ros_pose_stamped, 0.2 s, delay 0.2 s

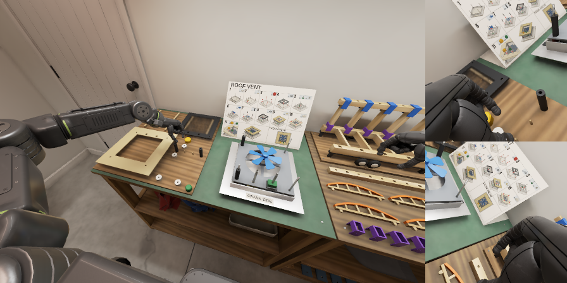R 525 -405 228, 0 0 -100, 87 50 -1, 24, tips 13 14 105, 13 65 106, 5 37 62, -8 33 56, -18 32 50. L 557 291 122, -10 -27 -96, -94 35 0, 15, tips 12 -20 105, 13 -59 106, 5 -37 62, -9 -34 55, -18 -33 50. Base. Camera 134 22 542, 71 19 -68, 26 -97 0
right_pose: {position: {x: 0.5254, y: -0.4053, z: 0.2279}, orientation: {x: -0.502, y: -0.865, z: 0.002, w: 0.001}}
right_gripper: {position: 0.0243}
right_thumb: {thumb_x: 0.0126, thumb_y: 0.0137, thumb_z: 0.1047}
right_index: {index_x: 0.0128, index_y: 0.0646, index_z: 0.1055}
right_middle: {middle_x: 0.0051, middle_y: 0.0365, middle_z: 0.0624}
right_ring: {ring_x: -0.0084, ring_y: 0.0334, ring_z: 0.0557}
right_little: {little_x: -0.0181, little_y: 0.0325, little_z: 0.0504}
left_pose: {position: {x: 0.5565, y: 0.2915, z: 0.1215}, orientation: {x: 0.564, y: -0.813, z: 0.084, w: 0.119}}
left_gripper: {position: 0.0153}
left_thumb: {thumb_x: 0.0123, thumb_y: -0.0200, thumb_z: 0.1050}
left_index: {index_x: 0.0130, index_y: -0.0591, index_z: 0.1055}
left_middle: {middle_x: 0.0051, middle_y: -0.0368, middle_z: 0.0615}
left_ring: {ring_x: -0.0085, ring_y: -0.0338, ring_z: 0.0554}
left_little: {little_x: -0.0181, little_y: -0.0332, little_z: 0.0496}
base: {forward: 0.0000, left: 0.0000, turn_left: 0.000}

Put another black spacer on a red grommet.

right_pose: {position: {x: 0.5254, y: -0.4053, z: 0.2279}, orientation: {x: -0.501, y: -0.865, z: 0.002, w: 0.001}}
right_gripper: {position: 0.0244}
right_thumb: {thumb_x: 0.0126, thumb_y: 0.0133, thumb_z: 0.1047}
right_index: {index_x: 0.0127, index_y: 0.0644, index_z: 0.1055}
right_middle: {middle_x: 0.0051, middle_y: 0.0366, middle_z: 0.0618}
right_ring: {ring_x: -0.0085, ring_y: 0.0337, ring_z: 0.0554}
right_little: {little_x: -0.0177, little_y: 0.0329, little_z: 0.0500}
left_pose: {position: {x: 0.5719, y: 0.3326, z: 0.0958}, orientation: {x: 0.550, y: -0.824, z: 0.075, w: 0.109}}
left_thumb: {thumb_x: 0.0125, thumb_y: -0.0195, thumb_z: 0.1050}
left_index: {index_x: 0.0120, index_y: -0.0593, index_z: 0.1055}
left_middle: {middle_x: 0.0051, middle_y: -0.0368, middle_z: 0.0625}
left_ring: {ring_x: -0.0086, ring_y: -0.0337, ring_z: 0.0554}
left_little: {little_x: -0.0176, little_y: -0.0332, little_z: 0.0489}
base: {forward: 0.0001, left: 0.0002, turn_left: 0.000}
